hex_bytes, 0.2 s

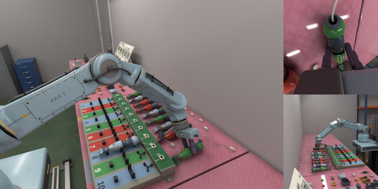R 173 504 516, 24 87 -44, 40 -50 -77, 33. Base. Camera 492, -1 44 90, 100 3 0

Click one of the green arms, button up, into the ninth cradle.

8158267C28878007FEFC0800800800
